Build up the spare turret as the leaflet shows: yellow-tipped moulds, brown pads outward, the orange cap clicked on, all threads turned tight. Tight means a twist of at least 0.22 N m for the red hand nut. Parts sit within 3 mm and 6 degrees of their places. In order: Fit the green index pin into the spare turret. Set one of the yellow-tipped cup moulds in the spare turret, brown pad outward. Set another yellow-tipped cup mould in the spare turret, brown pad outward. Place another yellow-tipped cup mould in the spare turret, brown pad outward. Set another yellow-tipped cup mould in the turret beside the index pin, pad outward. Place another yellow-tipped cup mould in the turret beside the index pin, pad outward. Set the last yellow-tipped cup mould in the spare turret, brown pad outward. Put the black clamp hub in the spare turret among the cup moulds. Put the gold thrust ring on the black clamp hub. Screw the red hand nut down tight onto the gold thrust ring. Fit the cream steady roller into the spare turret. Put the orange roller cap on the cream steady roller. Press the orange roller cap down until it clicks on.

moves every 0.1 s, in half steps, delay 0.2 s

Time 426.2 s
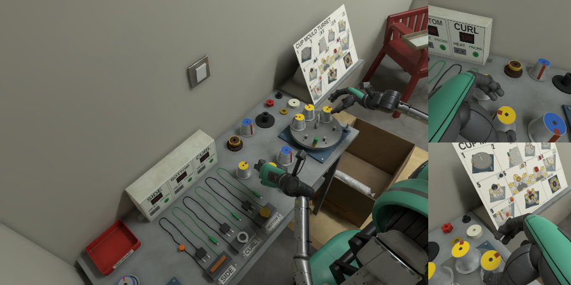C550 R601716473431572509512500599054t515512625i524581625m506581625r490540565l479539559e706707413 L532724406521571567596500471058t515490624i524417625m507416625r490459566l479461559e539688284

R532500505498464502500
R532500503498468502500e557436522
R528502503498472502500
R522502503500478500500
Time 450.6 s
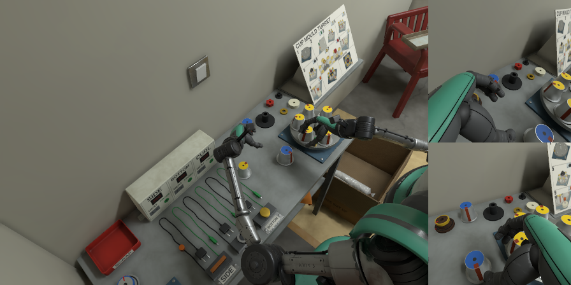C550 R560712427439579493488499599054t515513625i524581626m506582625r490541566l478539559e675711408 L513706423566571525537499407054t515488625i524419626m507419625r490460566l478461559e515686313

B507556535
B506551532
B505544528
B505535522
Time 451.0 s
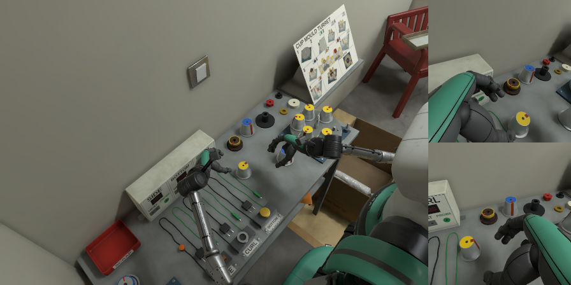C550 R530713406441579487478499597054t515513625i524581626m506582625r490541566l478539559e645711398 L484706397563571532546499411054t515488625i524419626m507419625r490460566l478461559e498686285

B504523514
B502510506
hold
hold
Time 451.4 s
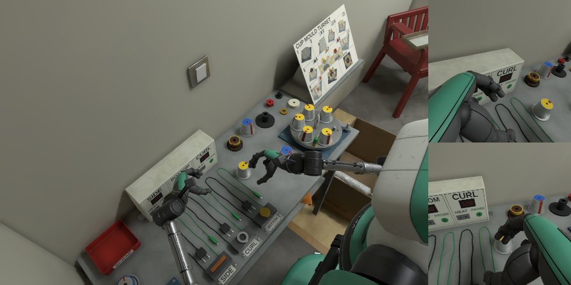C550 R515712393442580484472499596054t515513625i524581626m506582625r490541566l478539559e628711391 L470706381561571536551499414054t515488625i524419626m507419625r490460566l478461559e488686268

hold
hold
hold
hold
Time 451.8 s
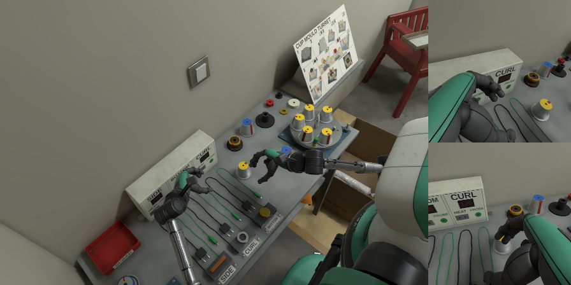C550 R517712394441579484472499596054t515513625i524581626m506582625r490541566l478539559e628711391 L471706382561571535551499414054t515488625i524419626m507419625r490460566l478461559e488686268

hold
hold
R500502508500496500500t500498500i500502500m500502500
R497506518500490500500
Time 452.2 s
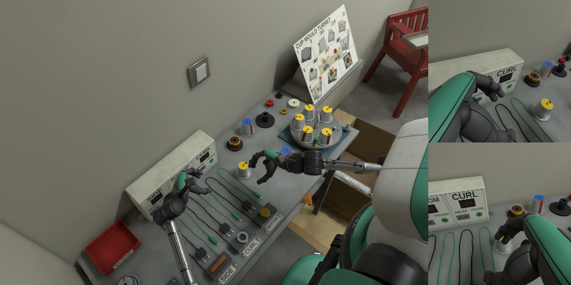C550 R516712393441579484472499596054t515513625i524581626m506582625r490541566l478539559e628711391 L470706382561571535551499414054t515488625i524419626m507419625r490460566l478461559e488686268

R493510530500484500500
R493512538498478502500
R493514544498472502500
R493518548498468502500
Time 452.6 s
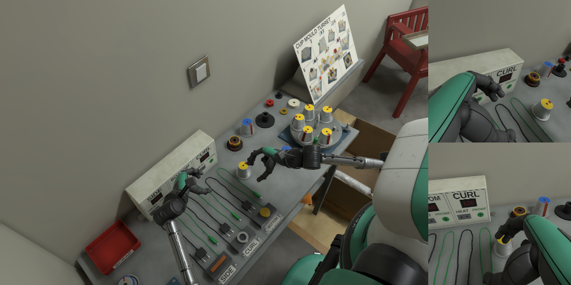C550 R515714397443579478464499593057t515511625i524583626m506583625r490541566l478539559e630710393 L470706382561571535551499414054t515488625i524419626m507419625r490460566l478461559e488686268

R493518548498466502500
R491518546498466502500
R489520546498468502500
R489524544498468502500
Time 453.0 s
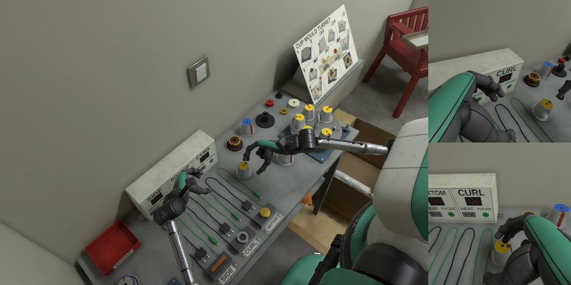C550 R514718407449578464443500582057t515511625i524583626m506583625r490541566l478539559e635703401 L470706382561571535551499414054t515488625i524419626m507419625r490460566l478461559e488686268

R491524538498470502500
R491524530500476502500
R491520520500484500500
R492516510500488500500e488492510
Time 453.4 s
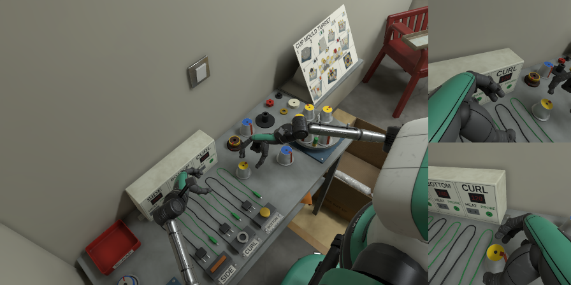C550 R512723415457577453427500568057t515511625i524583626m506583625r490541566l478539559e635696409 L470706382561571535551499414054t515488625i524419626m507419625r490460566l478461559e488686268

R496510504
hold
hold
R500498498
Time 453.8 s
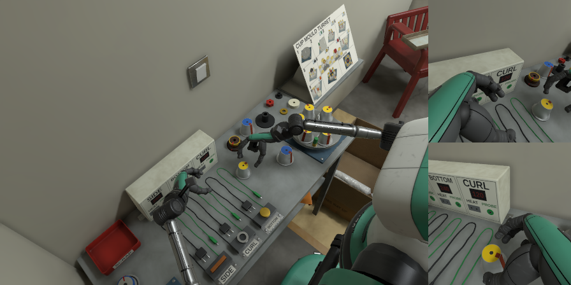C550 R511726417460577450422500562057t515511625i524583626m506583625r490541566l478539559e632695411 L470706382561571535551499414054t515488625i524419626m507419625r490460566l478461559e488686268

hold
hold
R500498498
R500498494
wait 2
